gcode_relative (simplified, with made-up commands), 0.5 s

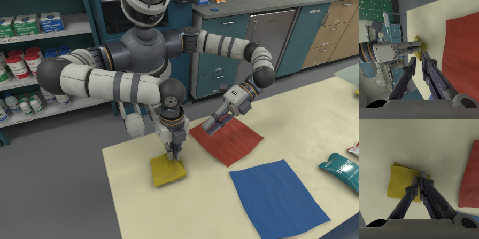R 469 -110 833, 0 0 -100, 0 100 0, 3. L 474 18 896, 0 -87 -50, 0 50 -87, 14. Camera 810 -302 1343, -62 39 -68, 52 85 1

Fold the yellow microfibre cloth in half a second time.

T1 G91 G1 X2.8 Y-0.4 Z19.6 A0.0 B0.0 C0.0 S52.4
T2 G91 G1 X0.0 Y-0.1 Z0.0
